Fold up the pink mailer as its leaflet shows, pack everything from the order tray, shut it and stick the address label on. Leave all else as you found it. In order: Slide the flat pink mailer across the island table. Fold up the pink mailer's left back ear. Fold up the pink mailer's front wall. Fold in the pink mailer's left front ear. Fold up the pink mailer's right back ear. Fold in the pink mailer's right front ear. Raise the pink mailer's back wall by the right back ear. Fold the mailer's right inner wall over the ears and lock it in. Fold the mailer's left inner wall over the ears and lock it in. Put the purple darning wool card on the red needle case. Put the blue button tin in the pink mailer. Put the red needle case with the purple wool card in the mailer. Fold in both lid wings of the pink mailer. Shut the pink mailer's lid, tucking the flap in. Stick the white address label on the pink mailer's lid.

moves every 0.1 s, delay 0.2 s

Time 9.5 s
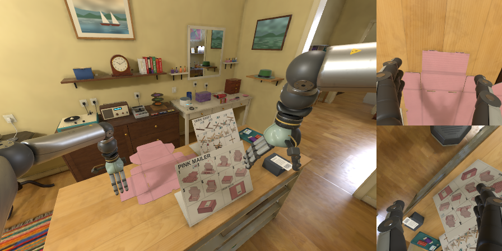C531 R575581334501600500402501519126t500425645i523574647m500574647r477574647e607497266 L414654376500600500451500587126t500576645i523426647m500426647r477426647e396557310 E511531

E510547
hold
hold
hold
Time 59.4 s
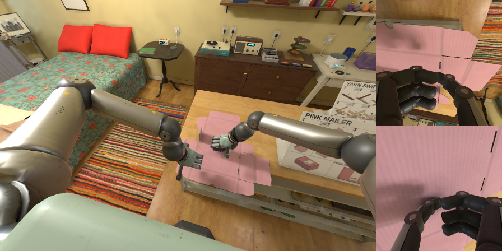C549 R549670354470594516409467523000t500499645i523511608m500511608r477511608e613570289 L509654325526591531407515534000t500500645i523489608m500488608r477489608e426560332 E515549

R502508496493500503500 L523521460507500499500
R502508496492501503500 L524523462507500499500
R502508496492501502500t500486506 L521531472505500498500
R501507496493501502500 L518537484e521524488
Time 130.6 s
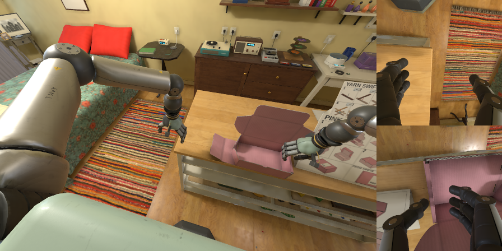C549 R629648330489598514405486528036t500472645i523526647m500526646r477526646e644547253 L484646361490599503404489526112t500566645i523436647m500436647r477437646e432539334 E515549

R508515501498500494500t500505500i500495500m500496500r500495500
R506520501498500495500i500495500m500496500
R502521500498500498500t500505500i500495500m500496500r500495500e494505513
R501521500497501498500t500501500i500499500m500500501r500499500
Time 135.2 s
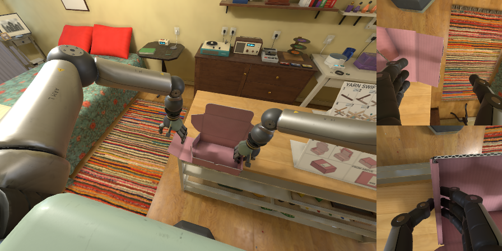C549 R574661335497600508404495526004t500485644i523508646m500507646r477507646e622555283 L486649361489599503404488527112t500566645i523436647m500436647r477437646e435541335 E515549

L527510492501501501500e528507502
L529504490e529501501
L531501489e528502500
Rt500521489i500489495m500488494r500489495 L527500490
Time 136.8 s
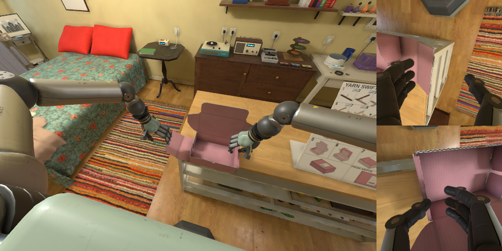C549 R562649344475595521408470525029t500474644i523520646m500520646r477521646e627556279 L465654358541591492411541517092t500556645i523447647m500447647r477447646e390552312 E515549

R496544503500500501500e489520507 L484529494497497480500t500498500i500501500m500501500r500502500
R498541501 L493535494498499484500t500499500i500499500m500499500r500499500
R500534499 L501540495498499486500
R501522499 L504539494498499488500
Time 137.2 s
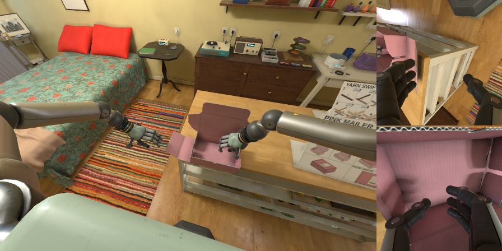C549 R557661349471593522409467523028t500476645i523521647m500521646r477522646e623562283 L456662356567574491427567510088t500554645i523449647m500449647r477449646e385559306 E515549

R500513498t500498501 L503525495
Rt500495502 L501510498500500498500
R497510499500500501500t500492503
Rt500491504
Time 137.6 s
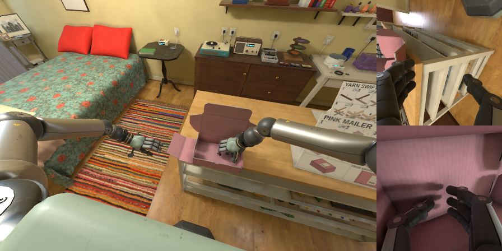C549 R558670349472593523409467524021t500483642i523521647m500521646r477522646e620567284 L457677354578562489439579508088t500554645i523448647m500448647r477448646e390572309 E515549

Rt500489505
Rt500486506
Rt500484506 L501500500
Rt500482506 L501499501
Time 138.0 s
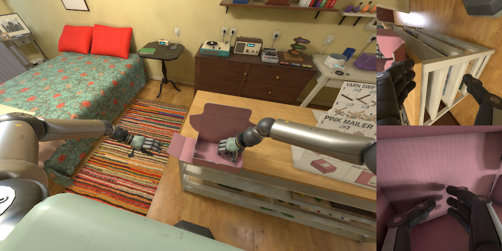C549 R557670349472593523409467524018t500485641i523521647m500521646r477522646e620567283 L457677354578561490439579508088t500553645i523448647m500448647r477448646e390572308 E515549

R501509496t500481506
Rt500479506 L500500500
Rt500478506
Rt500477506
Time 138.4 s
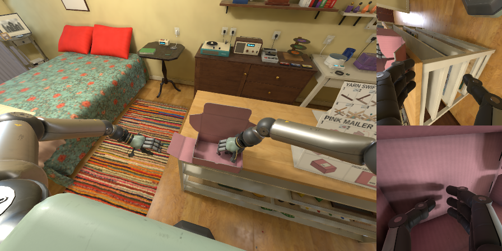C549 R557670350471593523409466523020t500484642i523521647m500521646r477522646e620567284 L457676355578561490439579508088t500553645i523448647m500448647r477448646e390572308 E515549

Rt500475506 L506505494500498500500e499499499
Rt500474506 L516513484500495500500
Rt500473506 L524515480500495500500
Rt500473505 L528510483500496500500
Rt500473505 L524499490i500501500r500501500
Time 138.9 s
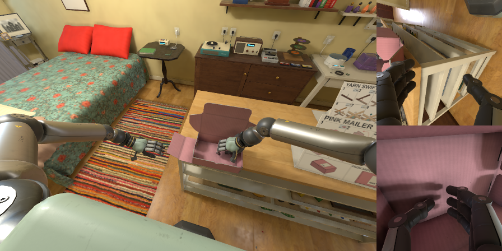C549 R556669350471593523409466523021t500482643i523521647m500521646r477522646e620567284 L462680350579561493439579505088t500553645i523448647m500448647r477448646e390572308 E515549

Rt500472504 L515486495t500495500i500503500m500503500r500504500
L508476498t500499500i500501500m500501500r500502500
Rt500472504 L510471499500502500500t500496500i500504500m500504500r500504500
L515469500500503500500t500497500i500505500m500505500r500505500
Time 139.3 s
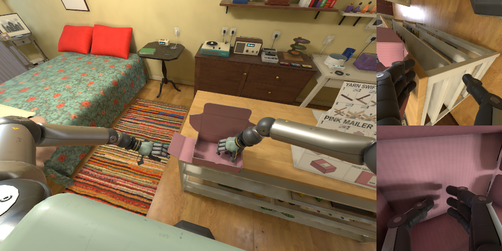C549 R556669350471593523409466523023t500481644i523521647m500521646r477522646e620567284 L470677347579561495439579503085t500552645i523449647m500449647r477450646e389573306 E515549

Rt500473504 L521467502500504500500i500505500m500505500
Rt500473504 L526468502500505500500t500497500i500505500m500505500r500506500
L530471502500505500500i500505500m500504500e507488511
L535473502500505500500t500497500i500505500m500505500r500505500
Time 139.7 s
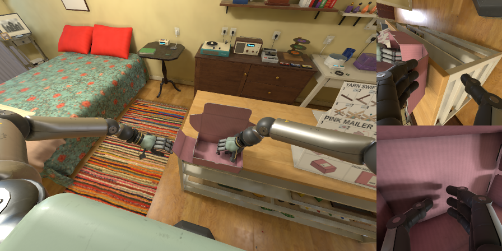C549 R556669350471593523409466523024t500480644i523521647m500521646r477522646e620567284 L477663347579561492439579507076t500549645i523454647m500455647r477454646e386567306 E515549

Rt500473504 L539477503500505500500t500497500i500503500m500503500
L544482503500504500500t500496500i500502500m500503500r500504500
L545489502500504500500t500496500i500501500
L541493501500504502500t500496500
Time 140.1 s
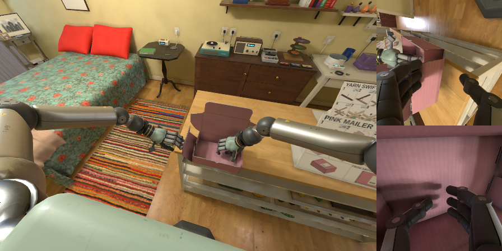C549 R556669350471593524409466523025t500479644i523521647m500521646r477522646e620566284 L492652347578561485440579511068t500547645i523461646m500461646r477459646e391563311 E515549

Rt500475504 L531498502501502505500t500495500
L523502504502501507500t500499500i500500501m500501500
Rt500476504 L521506504503500509500t500494499i500503500m500503500r500504500e523494516
Rt500477504 L522510504503499511500t500486498i500509499m500509499r500509499
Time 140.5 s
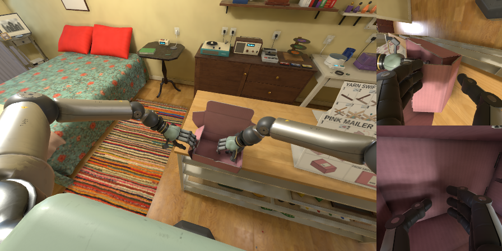C549 R556669351471593524409466523026t500477644i523521647m500521646r477522646e620566284 L507649347574565481437576516062t500542645i523463646m500463646r477461646e400563319 E515549

Rt500478504 L524514504503498512500t500475495i500514498m500514498r500514498
L522515504504498517500t500478495i500513498m500514498r500513498
Rt500479504 L516515504506498525500t500490498i500511498m500508499r500505499
Rt500480504 L512514500507499528500t500495500i500508499m500506500r500504500
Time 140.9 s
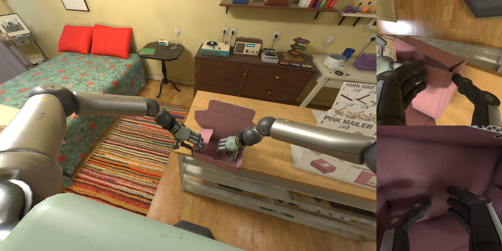C549 R557669351472593524409466523027t500476644i523521647m500521646r477522646e620566284 L516654347561577484425564519042t500530643i523466647m500470645r477472645e411562327 E515549

Rt500481504 L511515499507499525500t500502502i500501501m500501501r500500501e558485517
Rt500482504 L507516499506499521500t500503502i500499501m500498501r500499501e554490512
Rt500482504 L503516499504500516500t500501501m500498501r500498502
Rt500483504 L500518499503500515500
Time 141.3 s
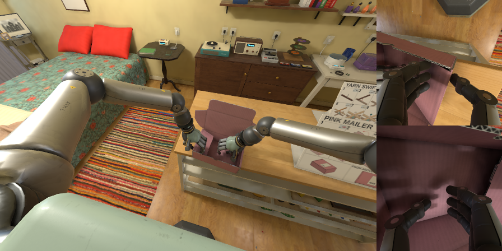C549 R557669351472593524409467523027t500476644i523521647m500521646r477522646e620566284 L518659348529596493407529523034t500529643i523476645m500476645r477475645e432555334 E515549

L499518499503500516500r500500501
Rt500483504 L500516499504500516500t500497500i500502500m500502500r500504500
L501514499504499514500m500503500
Rt500483504 L499511500502499509500
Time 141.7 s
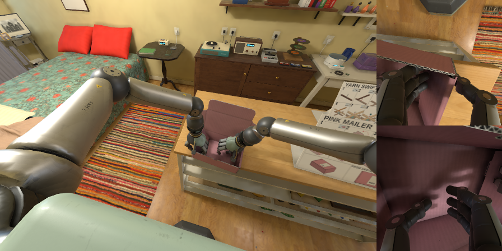C549 R557669351472593524409466523026t500477644i523521647m500521646r477522646e620566284 L518665348506600498403506524037t500529644i523475646m500475646r477472646e450554336 E515549

L498508500501500504500t500497500i500502500m500503500r500504500
Rt500483504 L497505500500500500500t500496500i500503500m500503500r500505500
L496502500499500496500
Rt500484504 L496501500498500494500t500496499i500503500m500503500r500505499
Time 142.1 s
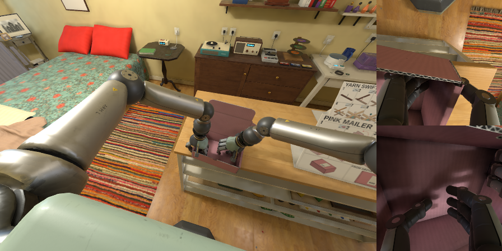C549 R557669351472593524409466523025t500478644i523521647m500521646r477522646e620566284 L518669348496600501403495524032t500527644i523478646m500478646r477475646e461556336 E515549

L496501500498500492500t500495499i500503500m500504500r500506499
L496500500498500491500t500494499i500504500m500505499r500507499
L496500501497500491500t500494499i500504500m500506499r500508499
L496500501497500491500t500494499i500505499m500507498r500510498
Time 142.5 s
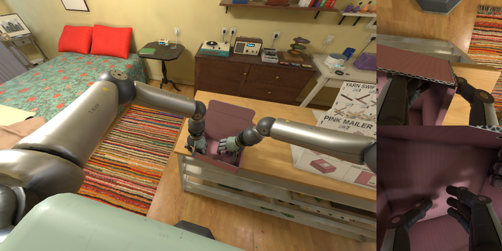C549 R557669350472593524409466523025t500478644i523521647m500521646r477522646e620566283 L517669348505600499403506524027t500523643i523480646m500479647r477475647e453557336 E515549

L496500500498500492500t500493498i500506498m500508498r500511497
L496500500499500494500t500492498i500506498m500509498r500511497
Rt500484504 L497499500499499495500t500492498i500507498r500512497
L497499501499499496500t500491497i500507498m500510497
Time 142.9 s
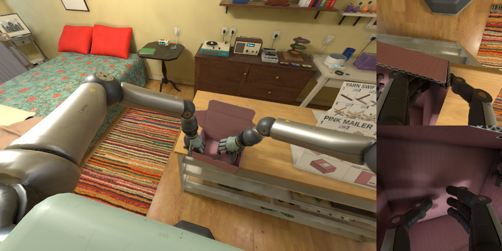C549 R557669350472593524409466523025t500479644i523521647m500521646r477522646e620566283 L516668348517598496405518524022t500520643i523483646m500480647r477477647e443558336 E515549

Lt500491497i500507498m500511496r500513496
L498500501500500499500t500490497i500507498r500513496
Lt500489496m500511496r500514495
Lt500488496i500508498
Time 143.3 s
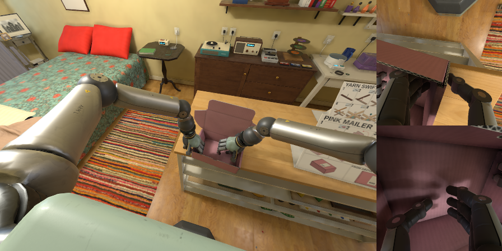C549 R557669350472593524409466523024t500479644i523521647m500521646r477522646e620566283 L516668348522598495405522523021t500520643i523484646m500481647r477478648e439559335 E515549

Lt500487495i500508497m500512496r500514495
hold
L498499501t500486495i500509497m500513496r500515495
L497499501500500499500
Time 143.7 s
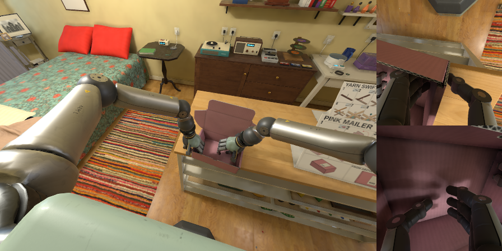C549 R557669350472593524409466523024t500479644i523521647m500521646r477522646e620566283 L516668348522597495405522523020t500519643i523484646m500481647r477478647e439559335 E515549

L497499501500500498500t500484494i500510497m500514496r500516495
Lt500483493i500511496m500514495r500517494
hold
Lt500482492i500511496m500514495r500516494
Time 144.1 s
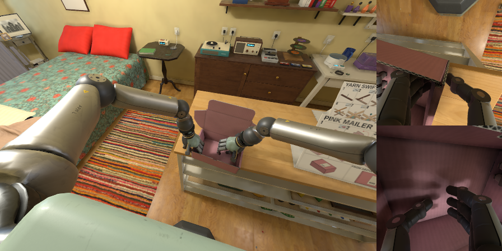C549 R557669350472593524409466523024t500479644i523521647m500521646r477522646e620566283 L515668349523597494406524523016t500518643i523486646m500484646r477481647e438559335 E515549

hold
Lt500481491m500513495r500515494
Lt500480491i500510497r500515495
Lt500479490m500513495
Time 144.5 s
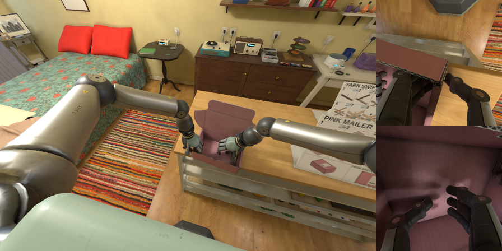C549 R557669350472593524409466523024t500479644i523521647m500521646r477522646e620566283 L515668349523597494406524523012t500516643i523489645m500487646r477484646e437559335 E515549

Lt500479490i500510497r500515495
Lt500478489i500509496m500512495r500515494
Lt500479489i500509496m500512495
L501499500501500504500t500478488i500509496r500514494
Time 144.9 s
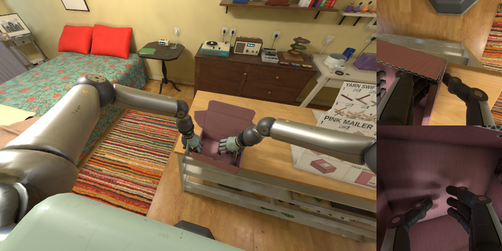C549 R557669350472593524409467523024t500479644i523521647m500521646r477522646e620566283 L515668349523597494406524523004t500513642i523493644m500491645r477488646e437559335 E515549

L500500500503500511500e527492504
L500500500503499512500t500480490i500508497m500511496r500513495
Lt500477488i500509496m500513495r500515494
Rt500483505 Lt500479490i500507497m500511496r500513495
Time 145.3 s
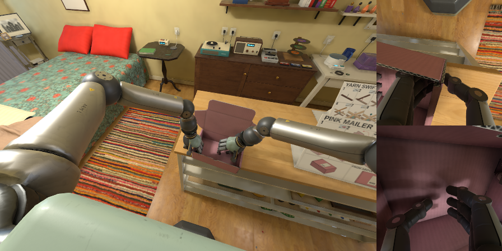C549 R557669350472593524409467523024t500479644i523521647m500521646r477522646e620566283 L515668349513599497404514524004t500513642i523494644m500491645r477488646e443557336 E515549

Lt500476487i500508496m500512494r500515494
L499501501500500501500t500477487
Lt500476487i500510496m500514494r500517493
hold
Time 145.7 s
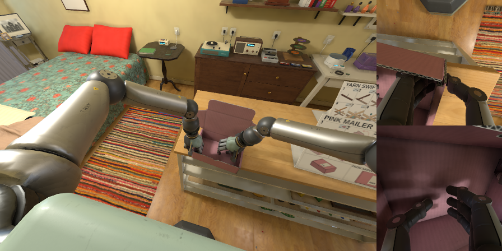C549 R557669350472593524409466523024t500479644i523521647m500521646r477522646e620566283 L515668349511599497403511523004t500513643i523494644m500491645r477488646e446557336 E515549

hold
L499500503491503495500t500480489i500508497m500512495r500514494
Rt500482504 L499499505482506489500t500482491i500506497m500510496r500513495
L499499506479507486500t500484492i500506497m500509496r500511496
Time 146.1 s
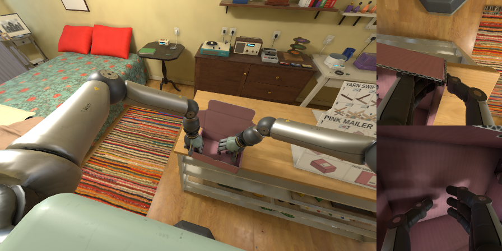C549 R557669350472593524409466523024t500479644i523521647m500521646r477522646e620566284 L515668349511599496404512524004t500513643i523494645m500491645r477488646e447557336 E515549

L500498506479506487500t500485493m500509496r500509497
L501497505479502490500t500486494
Rt500482504 L501497502480498493500t500487494m500509496r500507498
L501497501480496495500t500487494m500508496
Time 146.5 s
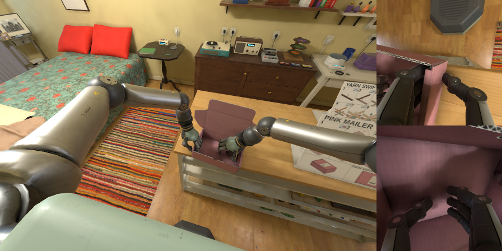C549 R557669350472593524409467523024t500479644i523521647m500521646r477522646e620566283 L514668350527590465410536525005t500513643i523491646m500491646r477490645e445561335 E515549

L501498500481496496500r500506498
L502501500488497497500i500507497m500507497
L502506498i500505498m500505498r500505499
L503510497t500483493i500504498m500503499
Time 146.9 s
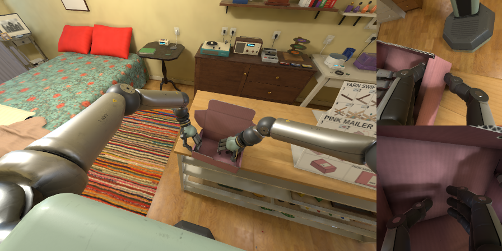C549 R557669350472593524409466523024t500479644i523521647m500521646r477522646e620566284 L515667350534577445412547511007t500517644i523493646m500492645r477489645e455567335 E515549

L504512497
L504514497i500506497m500506497r500510497
L504515497
hold
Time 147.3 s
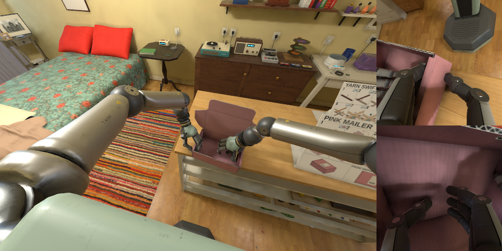C549 R557669351472593524409466523025t500478644i523521647m500521646r477522646e621566284 L516668351534576445413547512007t500517644i523492646m500492645r477486646e458568335 E515549

hold
hold
Rt500484504
hold
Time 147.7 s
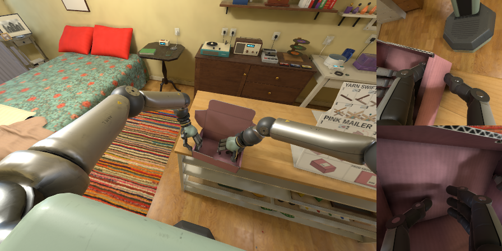C549 R557669351472593524409467523025t500478644i523521647m500521646r477522646e621567285 L516668352534577446412547512006t500517643i523493645m500492645r477487645e459568335 E515549

hold
hold
hold
hold
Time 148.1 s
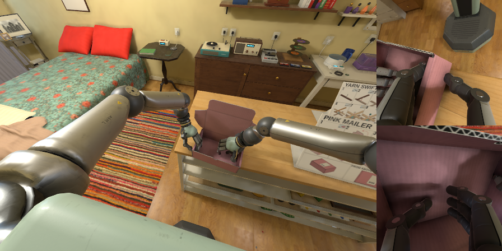C549 R557669351472593524409467523025t500478644i523521647m500521646r477522646e621566285 L516668352534577446412547512006t500516643i523493645m500492645r477487645e459568335 E515549

hold
Rt500485503
hold
R501509496 L503513497
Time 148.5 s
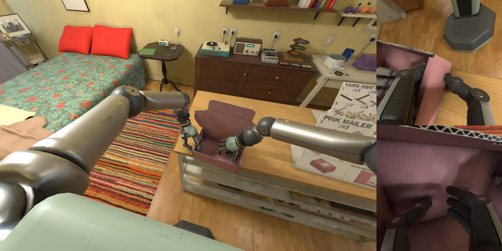C549 R557669351472593524409467523025t500478644i523521647m500521646r477522646e621566285 L516668352534577445412547512006t500516643i523493645m500492645r477487645e459568335 E515549

R501490498t500485504 L502508499495499499500t500485495i500505498m500505498r500509498
R502470499 L500503500t500486495
R502456499500501500500t500492502e509474497 L497499499
R501452493499503498500t500505499e509470496 L495495497i500507497r500504499
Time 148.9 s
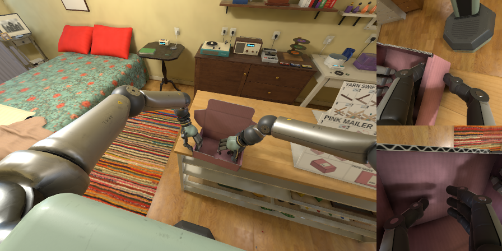C549 R557665349472593523409467523035t500469647i523521647m500521646r477522646e621565283 L516667351534576445412547512006t500515643i523491646m500491646r477490645e459568334 E515549

R504454484498505495500t500508498e508471496 L493497497t500490496m500509497r500507498
R509458477498507494500t500505498i500504500m500503500r500503501e510471493 L493502500t500493498i500508497m500511496r500512496
R514468472496509493500t500496498i500507500m500507500r500507501e509477492 L495504507i500507497m500512495r500515494
R515478468495511495500t500490498i500510499m500510500r500510500e511484489 L501503515500497500500t500491496i500505498m500507497r500509497
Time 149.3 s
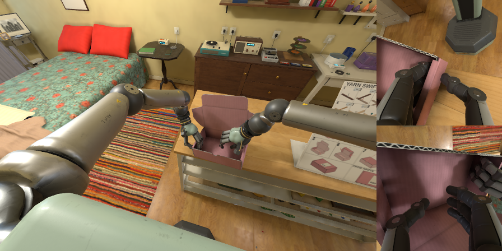C549 R556645345476594523409470529028t500475646i523521647m500521646r477522646e624553282 L516664350535574442413549510005t500510642i523491646m500488647r477484648e458566334 E515549

R517496463494515496500t500490499i500511500m500511500r500511500e510494489 L507503520500496500500t500492497i500508497m500505498r500501500
R520506460493517497500t500489500i500512500m500512500r500512500 L509501526500495499500t500493497m500504498r500500499
R520512459493517498500t500489500i500512500m500512500r500512500 L511500529500495499500t500495498i500507497r500501499
R521515458493518498500t500491500i500509500m500509500r500509500 L510501528500496499500t500494498
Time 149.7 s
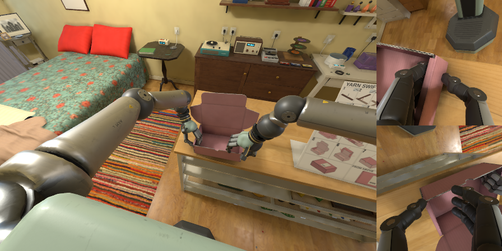C549 R564639331487597519415479548048t500466645i523532647m500532647r477532647e629547276 L517666359537574444412548506005t500512643i523490647m500489647r477488647e466569332 E515549

R521515459493518497500 L508500522501497499500t500493497m500506498r500504499e511526487
R520514459493518497500 L504501514501497500500t500494497i500506497m500504498r500503499e498516495
R521514458493518497500t500498500 L501502507500496500500t500498499i500502499m500501499r500501499e493503501
R522515458493518498500m500501500 L499502502500496499500t500501500i500499500m500499500r500499500e490494506
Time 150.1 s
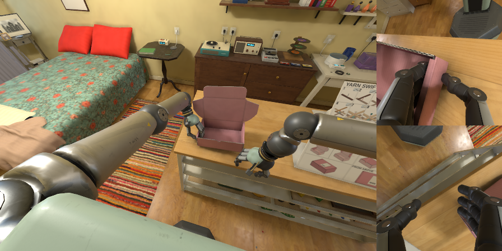C549 R573645313494599512431488571067t500457645i523542647m500542647r477542647e635550269 L521666370540574446412548501005t500512643i523490647m500489647r477487647e476580326 E515549

R521515459493518498500e511503480 Le494494504
R518513463493516498500e508495485 L500499499502499500500t500501500i500499500m500499500r500499500e498499502
R510507479496509499500e504494492 L500496499508500502500t500501500m500499500e494472511
R503503493 L500492499514502504500t500503500i500499499m500497500r500496500e484456517
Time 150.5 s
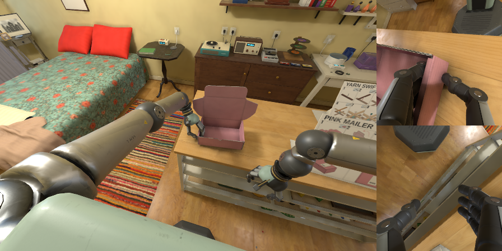C549 R584651292500600501455499589069t500456645i523542647m500543647r477542647e641551258 L521666371542575448412548498009t500514643i523486648m500487647r477486647e474579327 E515549

L498486498517504506500t500509501i500492499m500491500r500493500e474456517
L499483497519505507500t500512502i500490499e465459513
L501477498522504507500t500509502i500492500
L503469499524503506500t500504501i500497500
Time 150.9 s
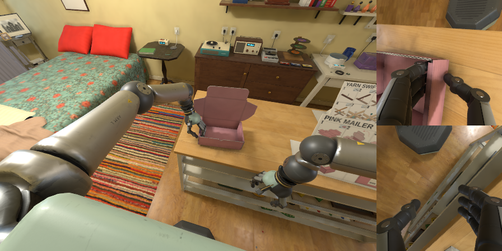C549 R585652291500600500457500591069t500456645i523542647m500543647r477542647e642550257 L521661372534588467409540513022t500520644i523481647m500481647r477480647e462559335 E515549

L500464501522500505500t500499501
L486468499511492506500i500501500
L473474497502486506500t500499500
L468478494499484505500
